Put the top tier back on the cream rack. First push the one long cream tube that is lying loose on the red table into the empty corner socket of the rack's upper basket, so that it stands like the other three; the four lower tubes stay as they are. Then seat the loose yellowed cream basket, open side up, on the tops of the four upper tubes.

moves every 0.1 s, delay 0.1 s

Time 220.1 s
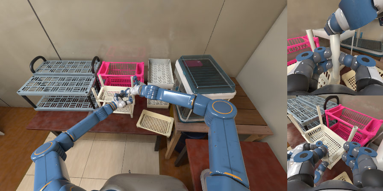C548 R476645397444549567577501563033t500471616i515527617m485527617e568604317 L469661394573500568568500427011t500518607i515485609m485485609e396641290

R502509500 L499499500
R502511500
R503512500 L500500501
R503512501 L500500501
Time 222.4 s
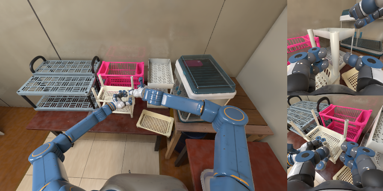C548 R484641387454549573588516545023t500476614i515522616m485522616e578608312 L467661392573500569569500427032t500528608i515474609m485474609e395641288

R515507482493521513500t500498501 L478499479
R516509481492521513500 L474499478
R517510481492521513500 L471497479
R516511480492520512500e499528490 L468495482499500500500
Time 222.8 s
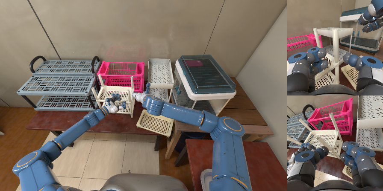C548 R491644379468551580592538512027t500474616i515524617m485524617e580622308 L456661383573500569569500427033t500528608i515473609m485473609e388640279

R516511481492520512500 L466493485499499501500
R516512482492521513500 L465491489499498501500
R515514483492521513500e497517494 L464489492499498501500
R515515484492520512500e500505498 L464488494500498501500
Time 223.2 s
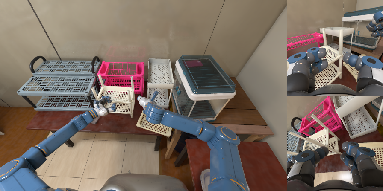C548 R499649371483556581581555479027t500474616i515524618m485524618e580634303 L441658377571502570570499429033t500528608i515473609m485473609e380633270

R516517484492520512500e502499499 L464488495500498501500
R518522484492521512500e504504495 L464489495499498501500
R520527483492521513500e506506492 L465489495499498501500
R521532485492520513500e509503492 L464489495499498501500
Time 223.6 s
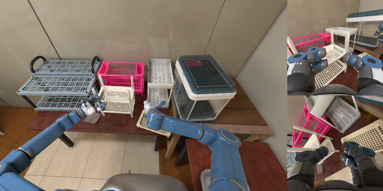C548 R506658364497563577557564449027t500474616i515524618m485524618e581636302 L425653374569504572572500431033t500528608i515473609m485473609e375625264

R521535487492520512500e509501493 L464488495499498501500
R520536489492521512500e507505492 L464489495499498501500
R519536489492521513500e507505491 L465489496499498501500
R519537489491520513500e507510488 L467490496499498501500
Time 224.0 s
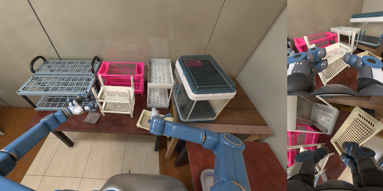C548 R516674358507573568525565428027t500474616i515524618m485524618e585638298 L409648372566507574575500433033t500528608i515473609m485473609e372617260

R520536490492520513500e507509488 L470490496500498500500
R518535490492521513500e507508489 L474491496500498500500
R516532492492520512500e506505491 L477492497
R513531492493516510500e505504492 L480493497500499501500
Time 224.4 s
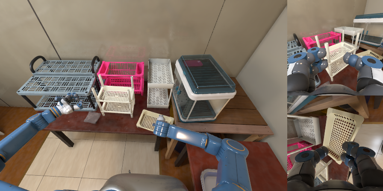C548 R524690354511582556488557419027t500474616i515524618m485524618e588642293 L396643370564507576576500436033t500528608i515473609m485473609e370612257

R512531494495511507500e505501494 L483495498499499501500
R508531496498506504500e503503495 L487496498
R505530497 L491497498500499500500
R502525498e498503500 L495498499
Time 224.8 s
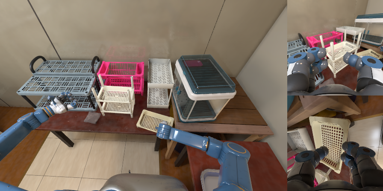C548 R528704352511586549471550419027t500474616i515524618m485524618e590643290 L389641370563509577577500436033t500528608i515473609m485473609e370609257

R500517499e498495506 L498499500
R500509500e499495505
hold
hold
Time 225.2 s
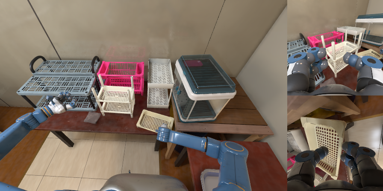C548 R529710351511586549471550419027t500474616i515524618m485524618e589643290 L388641369563509577578500437033t500528608i515473609m485473609e370609257

hold
hold
R500504501
R500510501
R500513501
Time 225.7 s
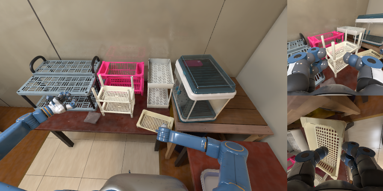C548 R529711352511586549471550419027t500474616i515524618m485524618e589643291 L388641370563509577578500437033t500528608i515473609m485473609e370609257

R501514501
R500513501
R501511500e497499504
R500509500e498494507
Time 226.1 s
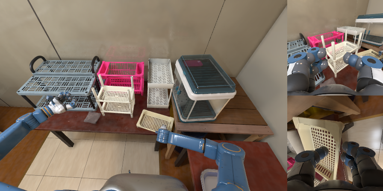C548 R529717352511586549471550419027t500474616i515524618m485524618e587646290 L388641370563509577578500437033t500528608i515473609m485473609e370609257

R501507501t500503500i500497500m500497500e498495506
R500504501t500505500i500495500m500495500
R500503501t500505500i500495500m500495500
R500503501t500505500i500494500m500494500
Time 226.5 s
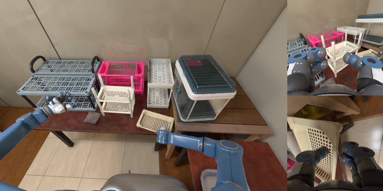C548 R529720353511586549471550419024t500476616i515522618m485522618e586644292 L388641369563509577578500437033t500528608i515473609m485473609e370609257

R501502501t500505500i500494500m500494500
R501502501t500505500i500494500m500494500
R501502501t500505500i500493502m500493502
R500502501t500505500i500492502m500492502
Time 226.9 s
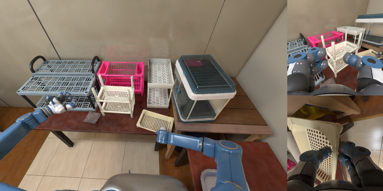C548 R529721353511586549471550419012t500482616i515516618m485516618e586644292 L388641370563509577578500437033t500528608i515473609m485473609e370609257

R500502501t500505500i500492500m500492500
Rt500506500i500492498m500492498
R500499500t500506500
R497492500t500504497m500496498
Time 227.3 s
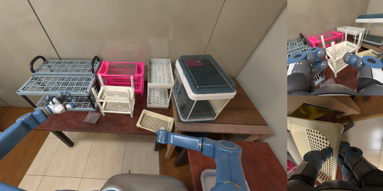C548 R529722354511586549471550419001t500487617i515510620m485510620e585645293 L388641370563509577578500437033t500528608i515473609m485473609e370609257

R492484498t500511491i500490494m500489494
R489479494t500517485i500483489m500483489
R488478491t500519485i500483489m500482489
R490481491
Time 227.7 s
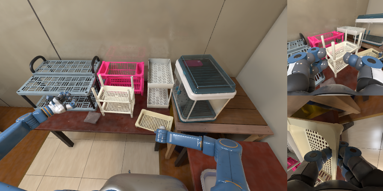C548 R526716352511586549471550419000t500488615i516507619m485508619e586643294 L388641369563509577578500437033t500528608i515473609m485473609e370609257

R492485493
R495491496i499484490
hold
hold
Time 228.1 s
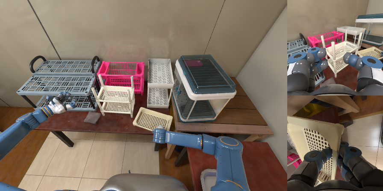C548 R523710349511586549471550419000t500488615i516507619m485508619e586641295 L388641370563509577578500437033t500528608i515473609m485473609e370609257

hold
R500486497
R500472494
R500462492
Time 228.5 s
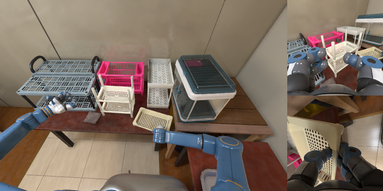C548 R523708349511586549471550418000t500488615i516507619m485508619e586640295 L388641369563509577578500437033t500528608i515473609m485473609e370609257

R499455493
R499450495500499500500e508479504
R500449497e506478505
R500448498500498500500e506475506
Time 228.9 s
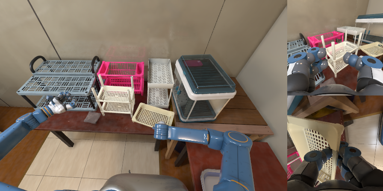C548 R522689346510586549471550418000t500488615i516507619m485508619e590631297 L388641369563509577578500437033t500528608i515473609m485473609e370609257

R500448500
R500448500500498500500
R500448500500498500500
R500448500500498500500e502473505
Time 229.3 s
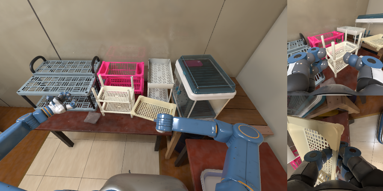C548 R522666345509586549474550417000t500488615i516507619m485508619e593619300 L388641369563509577578500437033t500528608i515473609m485473609e370609257

R499448501500498500500e500475505
R496449503500498500500e497463507
R492451507500497500500e494455507 Le500501500
R481459515500497501500
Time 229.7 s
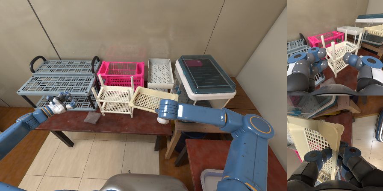C548 R522642346507587550476550417000t500488615i516507619m485508619e593605302 L388641370563509577578500437033t500528608i515473609m485473609e370609257

R471470522500496501500
R464484527500496500500
R460494530500496500500
R459500531500496501500e459503521
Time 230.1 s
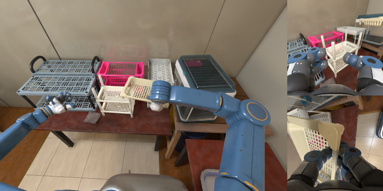C548 R510629355504587549481549415000t500488615i515507619m485507619e582594310 L388641369563509577578500437033t500528608i515473609m485473609e370609257

R459502531500496501500e460505518
R459503531501496501500e460502515
R458503532501496501500e458501513
R459503531501496500500e455502511
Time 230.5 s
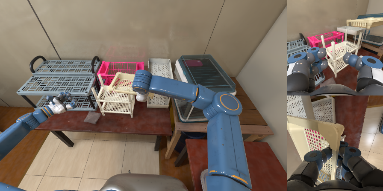C548 R492629369500587549486548414000t500488615i515507619m485507619e564594318 L388641369563509577578500437033t500528608i515473609m485473609e370609257

R459503531501496500500e454502508
R459503531501496501500e453502505
R460503530501496501500e452500502
R464505527501496500500e452502499
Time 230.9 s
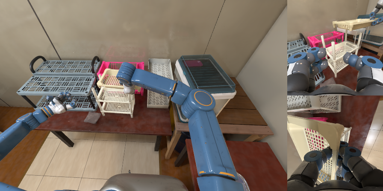C548 R473631383497588548491548413000t500488615i515507619m485507619e543595321 L388641369563509577578500437033t500528608i515473609m485473609e370609257

R469506524501496500500
R477512518
R485515513
R493516507
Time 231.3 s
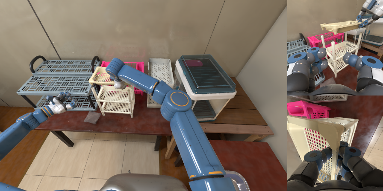C548 R460633393495588548495547412000t500488615i515507619m485507619e523595320 L388641369563509577578500437033t500528608i515473609m485473609e370609257

R499513502
R501507500
hold
hold
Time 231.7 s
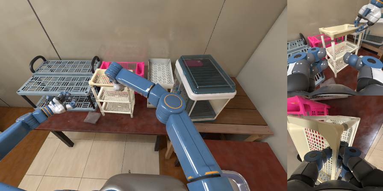C548 R458639395495587548495548412000t500488615i515507619m485507619e520598319 L388641369563509577578500437033t500528608i515473609m485473609e370609257

R500502499502500501500
R501505499503499502500
R501506499503499502500
R500505499503499502500t500518485i498485490m501484490
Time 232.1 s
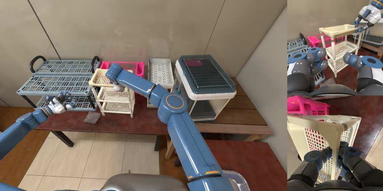C548 R458640395493586550495550414000t500488615i515507619m485507619e522599320 L388641370563509577578500437033t500528608i515473609m485473609e370609257

R500503499
hold
hold
hold
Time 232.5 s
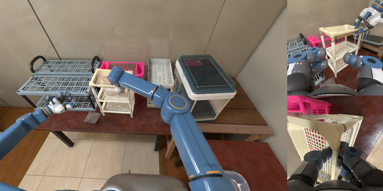C548 R458642394492585552495552415000t500488615i515507619m485507619e525600321 L388641369563509577578500437033t500528608i515473609m485473609e370609257

hold
R500498499
R499498498500501500500
hold
R500501499
hold
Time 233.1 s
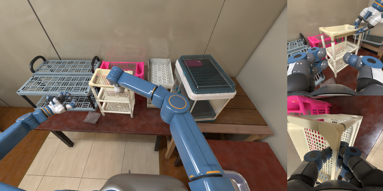C548 R458641394492585552494552415000t500488615i515507619m485507619e525600321 L388641370563509577578500437033t500528608i515473609m485473609e370609257

R501502500
R500502500
R500502500
R500502499
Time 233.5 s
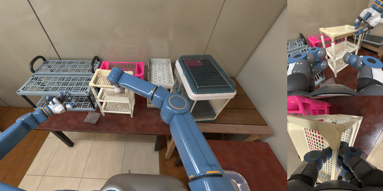C548 R458643394492585552494552415000t500488615i515507619m485507619e525601321 L388641370563509577578500437033t500528608i515473609m485473609e370609257

R500502499
hold
R500500500
R500500501
